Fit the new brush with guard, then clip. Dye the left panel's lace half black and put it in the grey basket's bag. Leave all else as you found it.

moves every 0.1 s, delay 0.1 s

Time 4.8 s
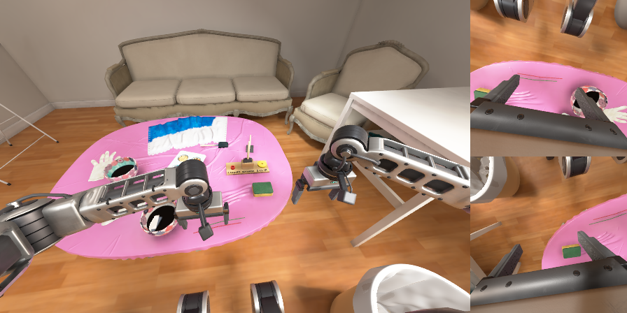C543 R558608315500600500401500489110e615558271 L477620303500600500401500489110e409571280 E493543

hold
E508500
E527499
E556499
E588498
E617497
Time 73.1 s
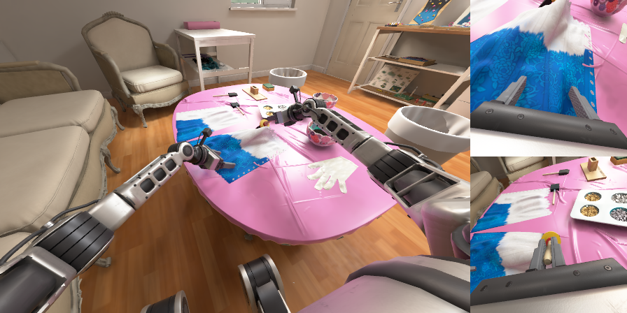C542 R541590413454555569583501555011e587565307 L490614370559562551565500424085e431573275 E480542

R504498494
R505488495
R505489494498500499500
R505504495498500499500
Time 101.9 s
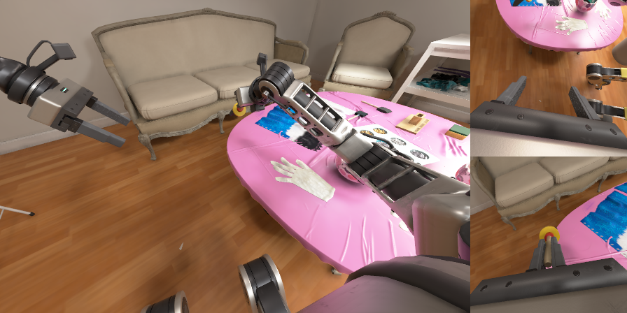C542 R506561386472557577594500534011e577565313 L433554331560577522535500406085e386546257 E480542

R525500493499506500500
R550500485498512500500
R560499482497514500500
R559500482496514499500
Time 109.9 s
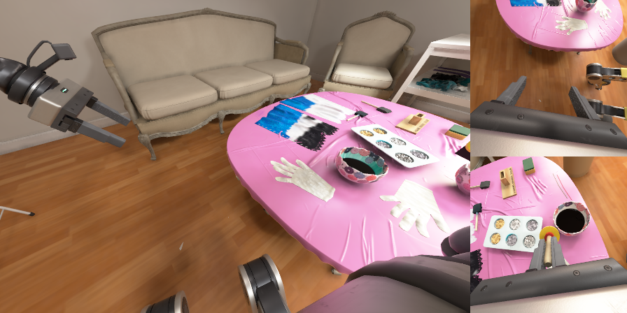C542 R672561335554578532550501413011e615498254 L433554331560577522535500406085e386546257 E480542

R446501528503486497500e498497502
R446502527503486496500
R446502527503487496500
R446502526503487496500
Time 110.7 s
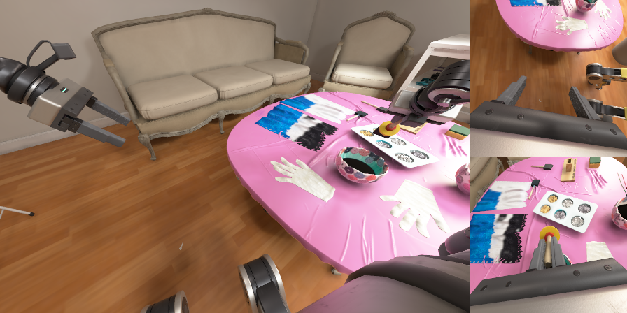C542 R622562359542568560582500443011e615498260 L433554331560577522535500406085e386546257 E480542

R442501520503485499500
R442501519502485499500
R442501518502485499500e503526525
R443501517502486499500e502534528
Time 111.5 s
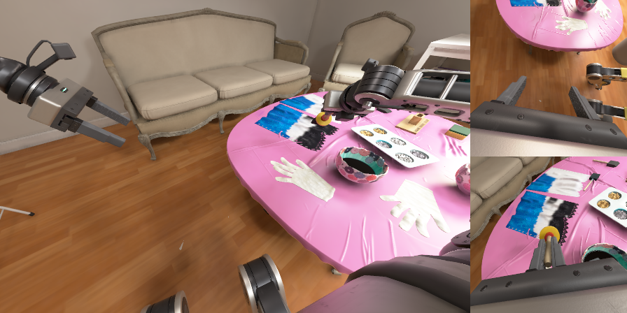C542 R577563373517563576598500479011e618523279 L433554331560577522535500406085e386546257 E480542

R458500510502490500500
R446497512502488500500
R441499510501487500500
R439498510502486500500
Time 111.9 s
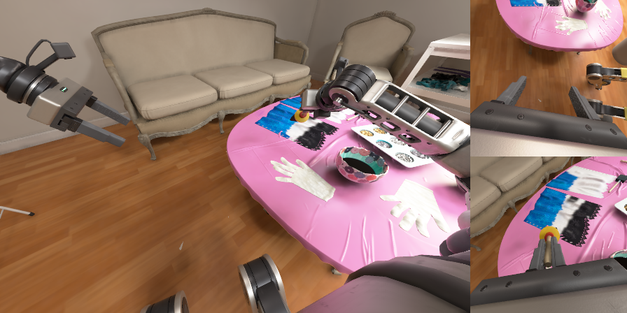C542 R558562378505561579600500494011e610552290 L433554331560577522535500406085e386546257 E480542

R439497509502486501500
R439497508502486501500
R439497508502486501500
R439497508502486500500
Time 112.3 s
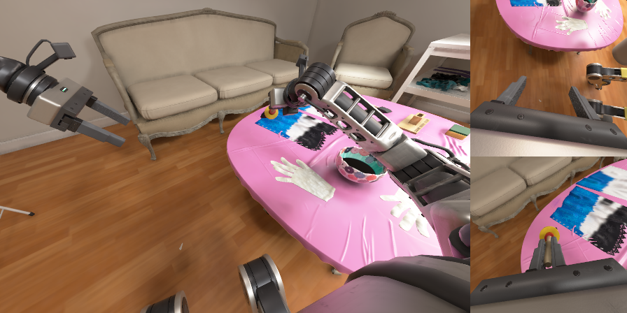C542 R532561382488559580599500515011e594562303 L433554331560577522535500406085e386546257 E480542

R439497508502486500500
R446497507502488501500
R468498504501493501500
R490500501
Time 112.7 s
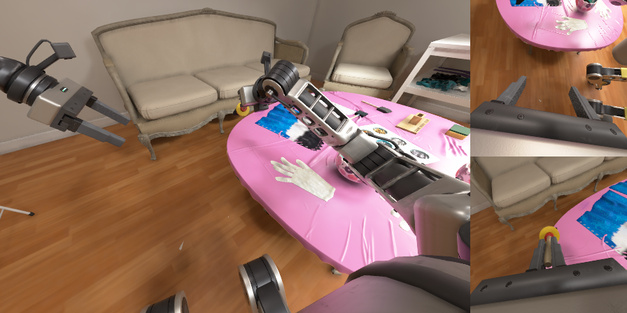C542 R508560385473557577594500533011e578565312 L433554331560577522535500406085e386546257 E480542

hold
hold
hold
hold
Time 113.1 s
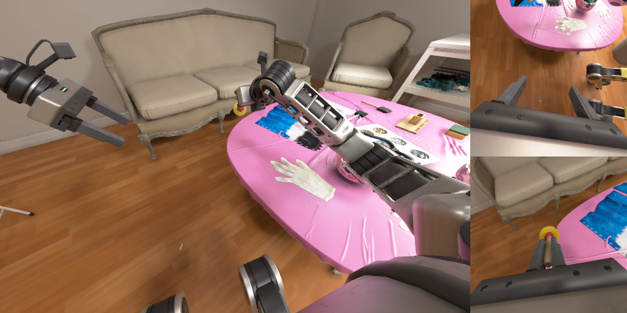C542 R507560385473557577594500533011e577565313 L433554331560577522535500406085e386546257 E480542

R500500500
hold
R500500499
hold
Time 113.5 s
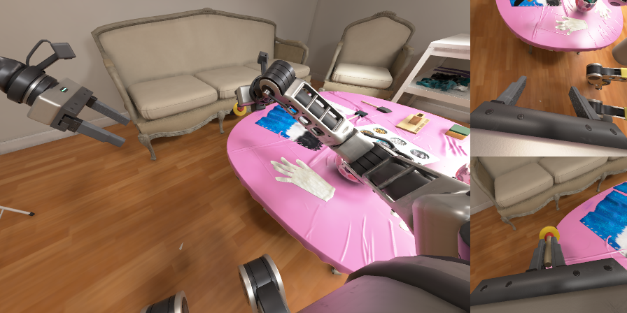C542 R507560385473557577594500533011e577565313 L433554331560577522535500406085e386546257 E480542

hold
hold
B500500505
B500500518
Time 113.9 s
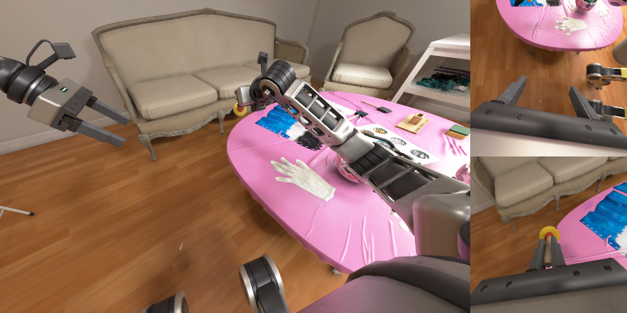C542 R507560385473557577594500533011e577565313 L433554331560577522535500406085e386546257 E480542

B500500534
R499500500 L499500499 B500500549
B500500560
R498500500 B500500567
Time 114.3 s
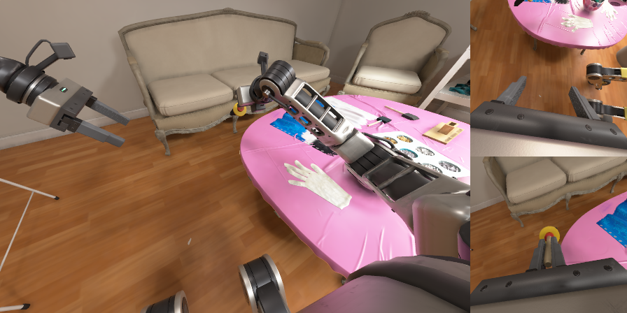C542 R507560385473557577594500533011e579565311 L433554331560577522535500406085e387546259 E480542

R499500500500499500500 L499500500 B500500568
B500500564
B500500556
B500500543
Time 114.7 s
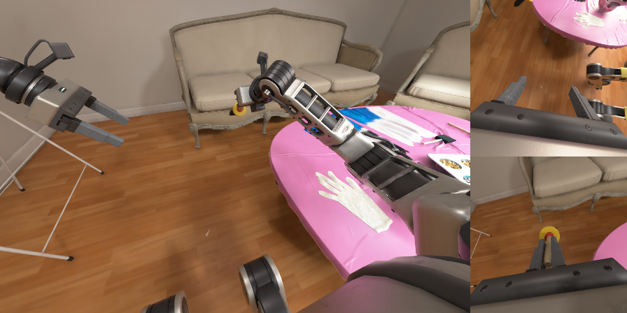C542 R507560385472558577594500534011e579565311 L433554331560577522535500406085e386546259 E480542

L501500500 B500500527
R501500500 B501500511
R502500500 L502500501 B506500503
B515500503
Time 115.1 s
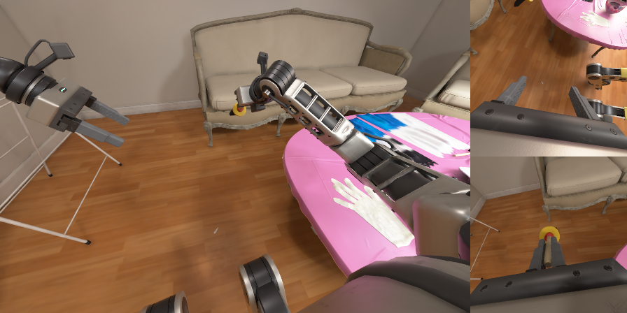C542 R507560385472557577594500534011e577565313 L433554331560577522535500406085e386546257 E480542

B525500508
R500500500500501500500 B535500512
B544501515
B551501517
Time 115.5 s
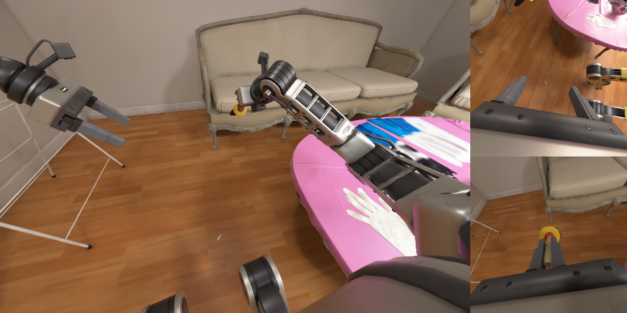C542 R507560385472557577594500534011e577565313 L433554331560577522535500406085e386546257 E480542

B557501520
R499500501 L499500500 B563501521
B567501522
B568502523
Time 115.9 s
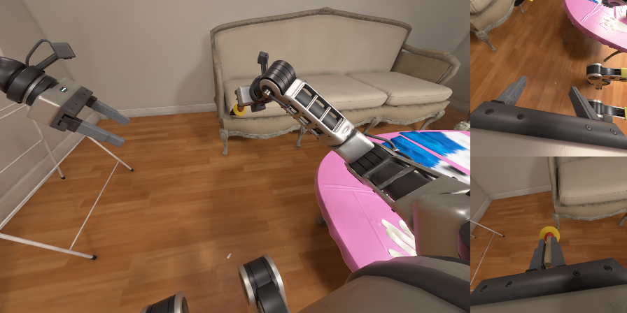C542 R507560385473557577594500533011e579565309 L433554331560577522535500406085e387546254 E480542

B568502524
B568502523
B566501522
B561501521
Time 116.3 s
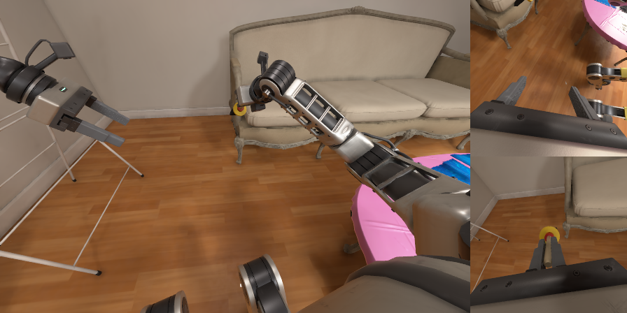C542 R507560385473557577594500533011e579565309 L433554331560577522535500406085e387546254 E480542

B555501519
R501500499 L501500500 B549501516
B542500514
B533500511
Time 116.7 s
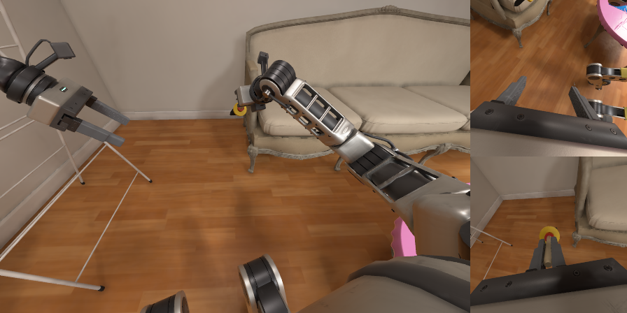C542 R507560385473557577594500533011e578565310 L433554331560577522535500406085e387546255 E480542

B523500508
B513500505
B505500501
B503500495
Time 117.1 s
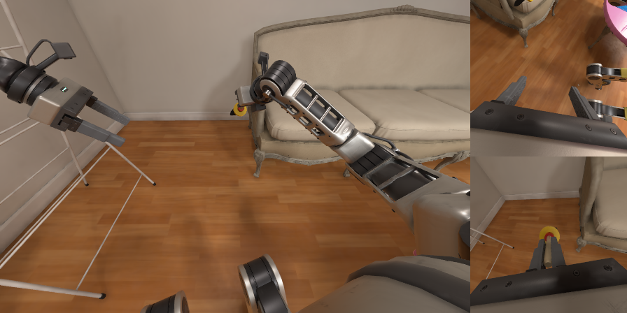C542 R507560385473557577594500533011e577565312 L433554331560577522535500406085e386546257 E480542

B506500489
B511500482
B515500476
B519500470
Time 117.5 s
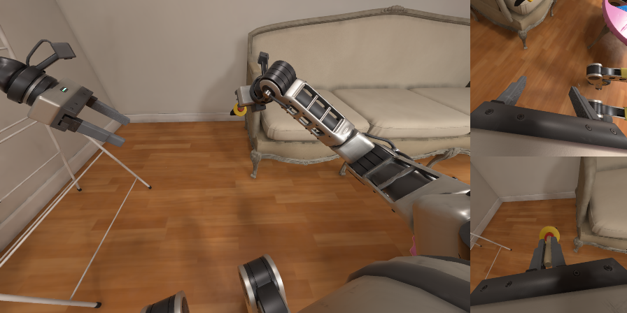C542 R507560385473557577594500533011e577565313 L433554331560577522535500406085e386546255 E480542

R501500500 L501500500 B523499464
B526499457
B529499452
B532499447
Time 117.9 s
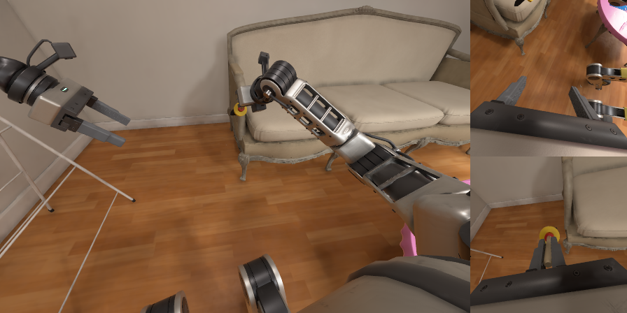C542 R507560385473557577594500533011e576565313 L434554331560577522535500406085e386546253 E480542

L500500501 B536498442
R501500501 B539497437
B541497433
B543497429
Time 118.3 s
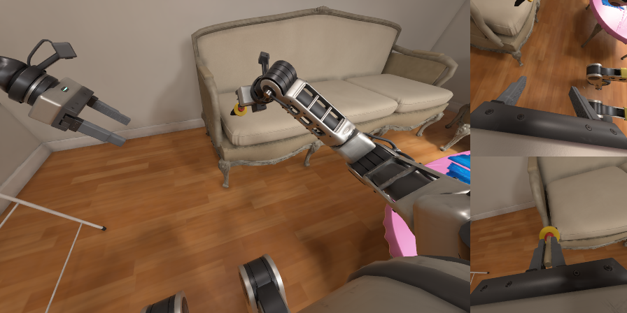C542 R508560385473557577594500533011e576565312 L434554331560577522535500406085e386546252 E480542

B545497425
B547497422
L501500500 B549497420
B550496418
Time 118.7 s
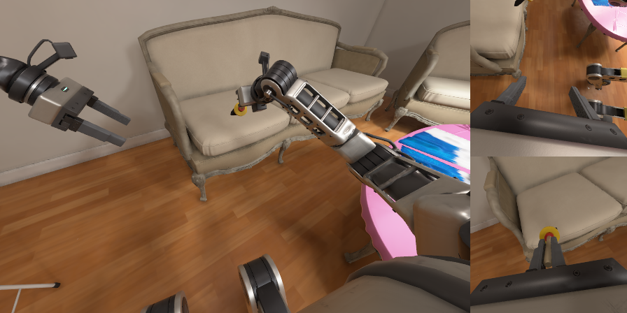C542 R508560385473557577594500533011e578565313 L434554331560577522535500406085e386546257 E480542

B551496416
R501500500 B552496415
B552496415
B552496415
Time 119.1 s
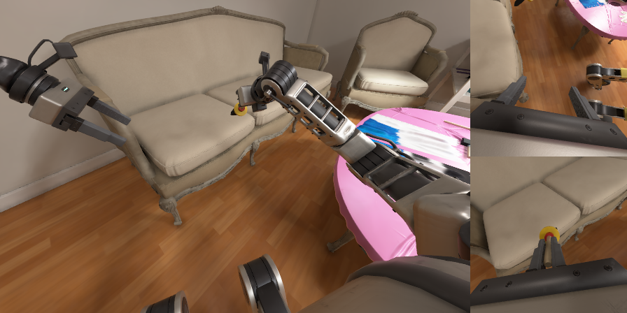C542 R508560385473557577594500533011e576565312 L434554331560577522535500406085e386546251 E480542

B552496415
B551496416
B550496417
B549496419
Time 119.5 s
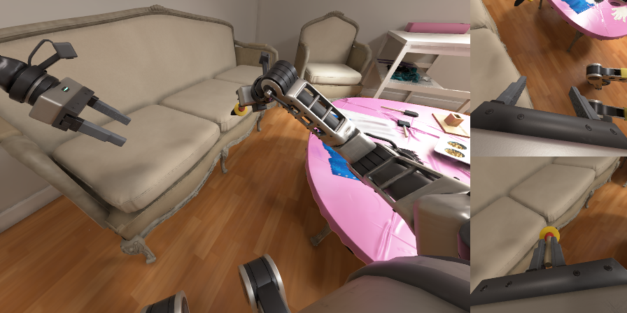C542 R508560385473557577594500533011e578565312 L434554331560577522535500406085e386546257 E480542

B548496422
B546497425
B544497428
B542497431
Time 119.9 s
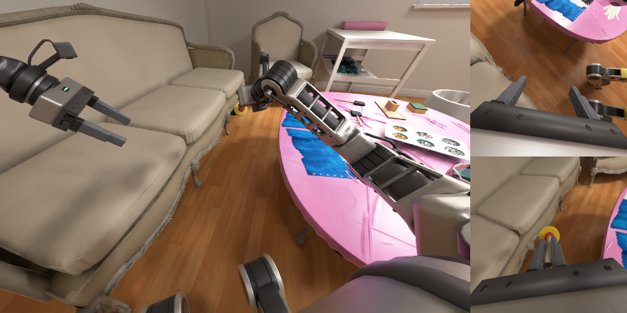C542 R508560385473557577594500533011e576565312 L434554331560577522535500406085e386546252 E480542

B539498435
R499500500 B536498440
B533498446
L499500500 B530499451
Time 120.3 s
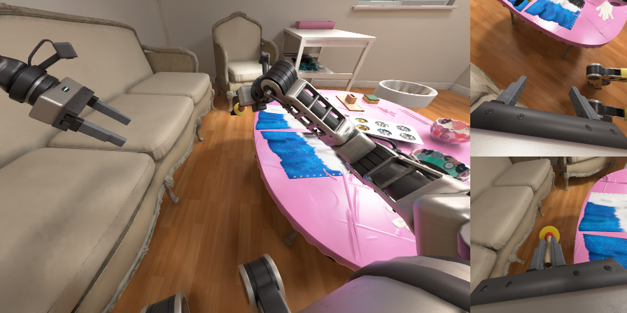C542 R508560385473557577594500533011e576565312 L434554331560577522535500406085e386546253 E480542

B527499456
B524499462
B520499468
R499499499 L500500499 B515500474
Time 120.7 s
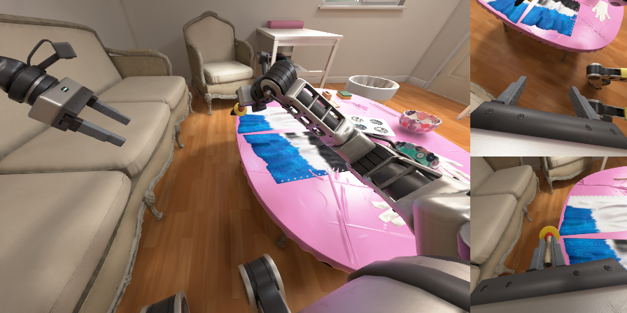C542 R507560385473557577594500533011e577565312 L434554331560577522535500406085e386546255 E480542

B511500480
B508500487
R499500500 L499500500 B505500493
B501500493
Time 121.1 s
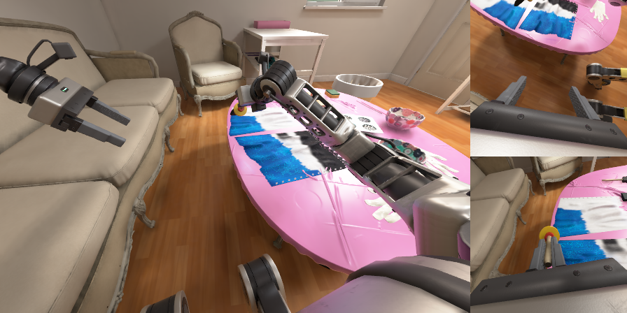C542 R507560385473557577594500533011e577565313 L434554331560577522535500406085e386546256 E480542

B500500482
R501500500 B500500465
L501500501 B500500450
R502500500 B500500440
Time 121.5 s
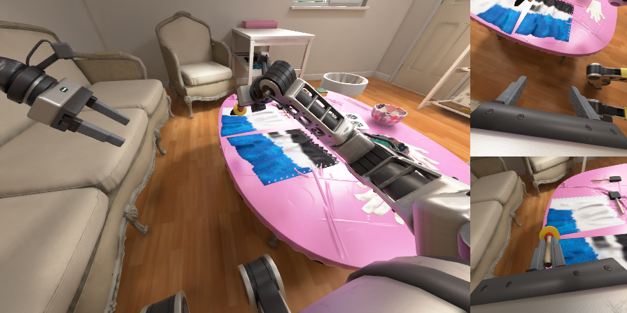C542 R507560385473557577594500533011e577565313 L433554331560577522535500406085e386546257 E480542

L501500500 B500500434
L501500500 B500500434
B500500440
B500500451
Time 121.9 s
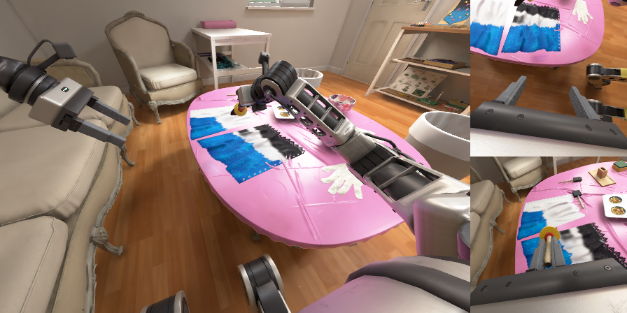C542 R508560385473557577594500533011e578565313 L434554331560577522535500406085e386546257 E480542

B500500465
R499500500 L499500499 B500500483
hold
R498500500 L498500499
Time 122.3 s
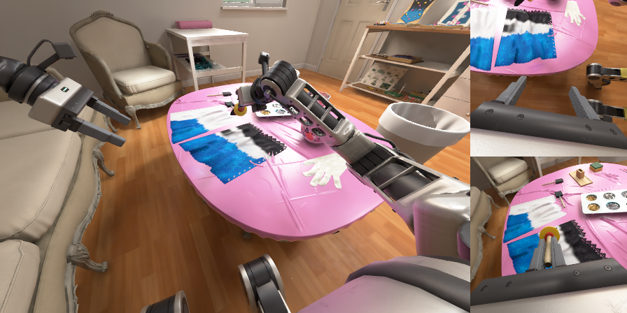C542 R507560385472557577594500534011e577565313 L434554331560577522535500406085e386546257 E480542

hold
L500500500
hold
hold
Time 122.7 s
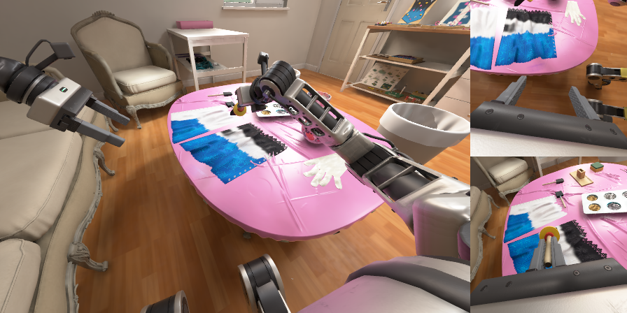C542 R507560385473557577594500533011e577565313 L433554331560577522535500406085e386546257 E480542

R494510509500494498500 L517515512500497499500
R488521518500488496500 L533530525501495498500
R486527521499486495500 L541538530501494498500
R486524520500485495500 L539536530501493498500
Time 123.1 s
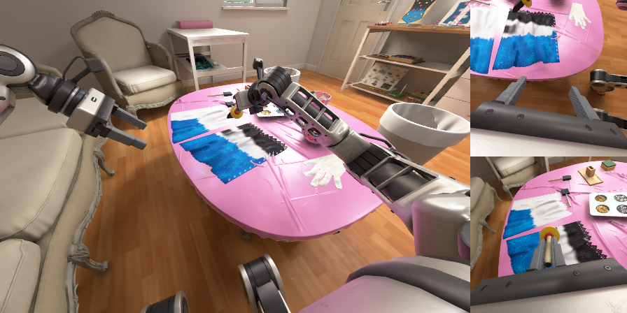C542 R504566390467559573590497544011e576565313 L442562337560575525539500408085e389550260 E480542

R486524521500485495500 L540536530501493498500
R487523519500486496500 L540536530502494498500
R492514511500492498500 L540536529502494498500
R497505504 L539536530501493498500
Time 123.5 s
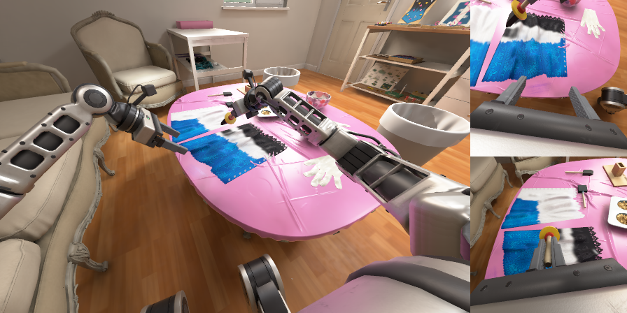C542 R498576398456562565579492561011e572565315 L460578350560573532547500412085e400557267 E480542

L539536530501493498500
R501500500500500500500 L539536530502493498500e535509516
L536535528502493499500
L532535525502494499500
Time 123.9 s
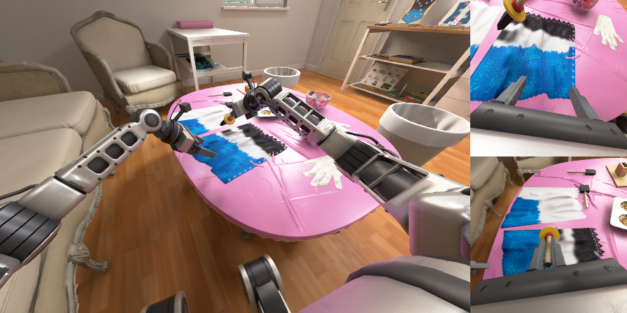C542 R498577398456562565578491562011e571565315 L475591361559571538554499416085e414563274 E480542

L524535518501496499500
L515533512
L508529508
L505526504
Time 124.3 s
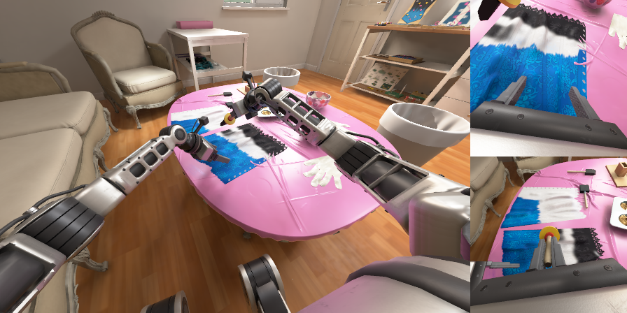C542 R498577398456562565578491562011e571565315 L486606369558570542559500419085e428566278 E480542

L502520502
L501514501
L500509501
L499509499
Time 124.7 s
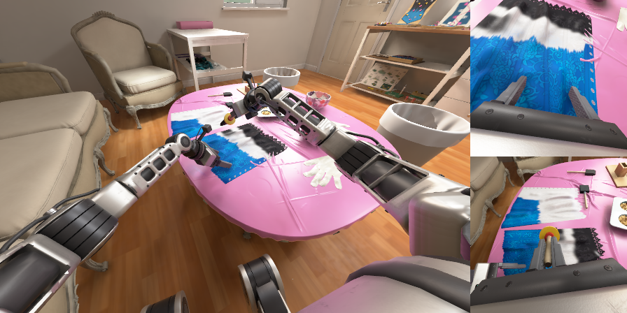C542 R498577398456562565578491562011e571565315 L487614371558569543559500419085e434568279 E480542

hold
hold
hold
hold
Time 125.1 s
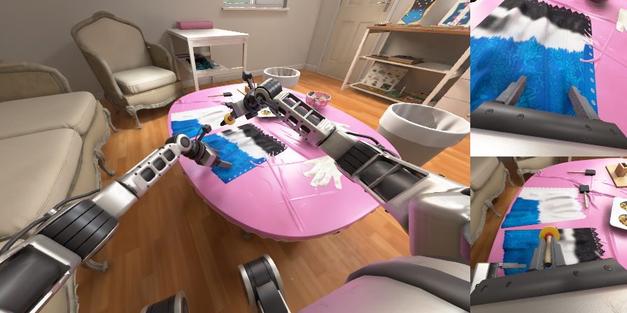C542 R498577398456562565578491562011e571565315 L487614371558569543559500419085e434568279 E480542

hold
R499501501
hold
hold
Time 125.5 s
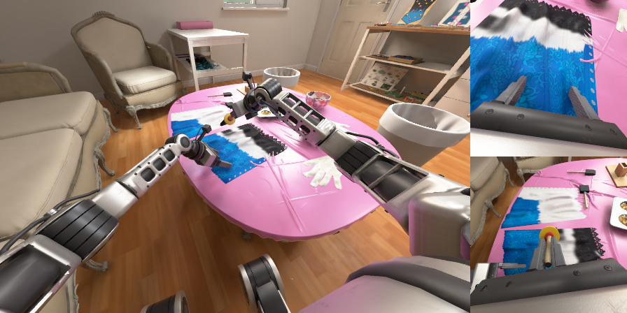C542 R498577399456562565578491562011e571565315 L487614371558569543559500419085e434568279 E480542

hold
R495518503500499500500
R489535507500498501500
R485537515501498501500
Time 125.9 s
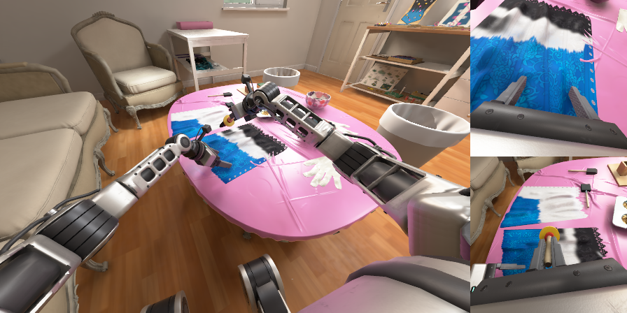C542 R496582400455562564578491562011e571566315 L487614371558569543559500419085e434568279 E480542

R484528522502499502500
R488522519
R494520511501500501500
R498512504501500500500
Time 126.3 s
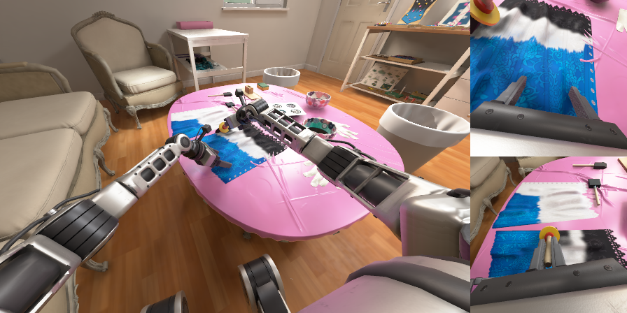C542 R491593407453560565577492563011e562569315 L487614371558569543559500419085e434568279 E480542

R501506498
R512503487498500498500
R522501475496500497500
R529500471494500496500
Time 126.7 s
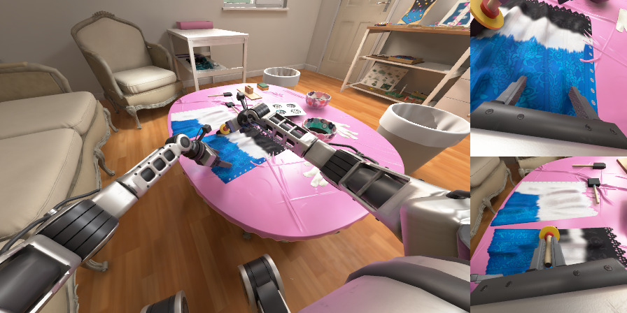C542 R494594404453559566577491563011e564571314 L487614371558569543559500419085e434568279 E480542

R531500472493500495500
R532500471492501495500
R531500470492501494500
R531500470492501494500
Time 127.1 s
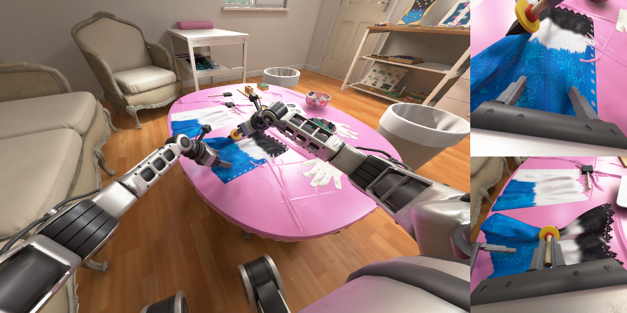C542 R506593392457566561577492563011e579570309 L487614371558569543559500419085e434568279 E480542

R531500469491501494500
R530501468491501494500
R528501466492500494500
R528501467492500494500
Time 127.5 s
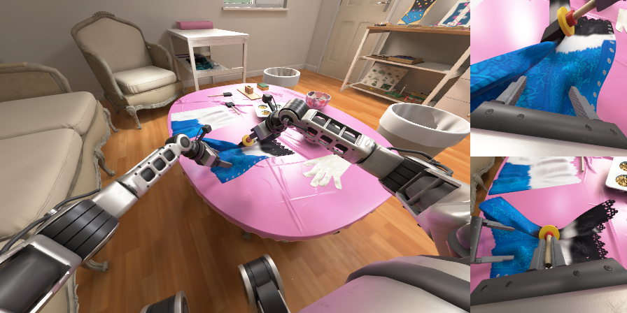C542 R517591380461573557577492563011e592566303 L487614371559569543559500419085e434568279 E480542

R530501470492501495500
R530501472492501495500 L498510499
R526502474493500495500
R516503483
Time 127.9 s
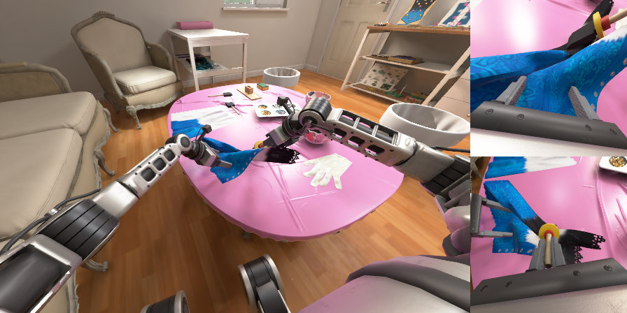C542 R530590366465579551577493563011e604559296 L488614371559569543559500419085e434568279 E480542

R507502493
R503494497
R503488498497501498500
R502498499
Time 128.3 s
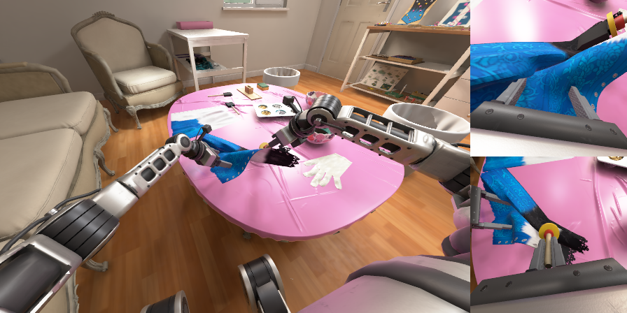C542 R533588363467581549577493563011e607555293 L488614371559569543559500419085e434568279 E480542

R500513500
R499515500
R501508499
R506505496497500499500
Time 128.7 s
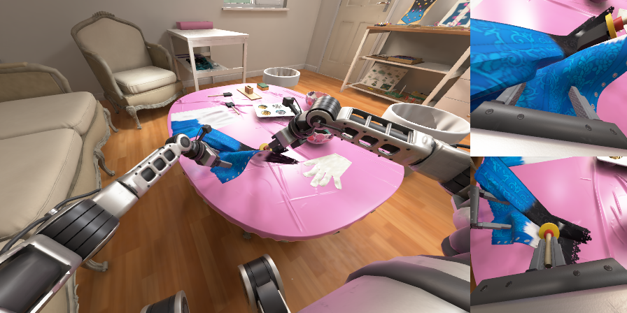C542 R533589363467581549577493563011e607555293 L488614371559569543559500419085e434568279 E480542

R509504494496500498500
R508505495
R504503497
R502491498
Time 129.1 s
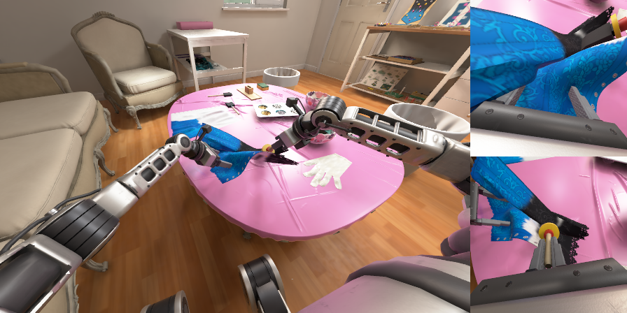C542 R535589362468581548577493563011e610553291 L488614371559569543559500419085e434568279 E480542

R502480498
R501482499
hold
hold
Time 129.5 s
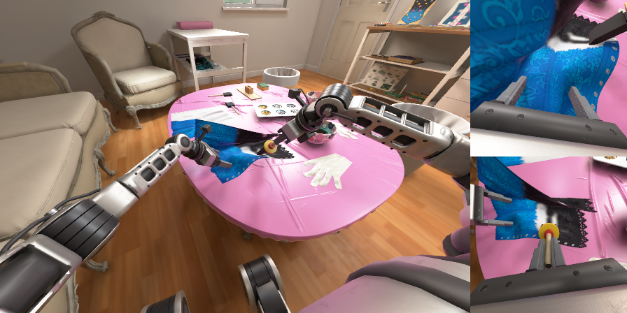C542 R536583361469583546577494563011e609551292 L488614371559569543559500419085e434568279 E480542

hold
hold
hold
hold
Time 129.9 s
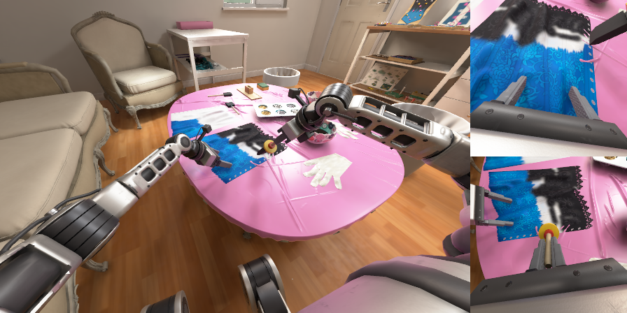C542 R536583361469583546577494563011e609551292 L488614371559569543559500419085e434568279 E480542

hold
R482502514502497498500
R464504528504494497500
R460509534506494499500
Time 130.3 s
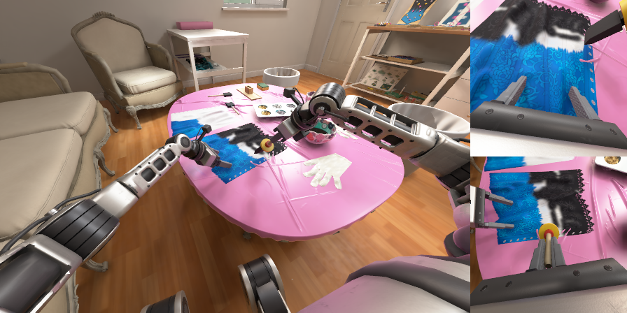C542 R531583365469583547575492565011e607554295 L488614371559569543559500419085e434568279 E480542

R468514534506496501500
R480520526504498501500
R490522516503499501500
R496515507
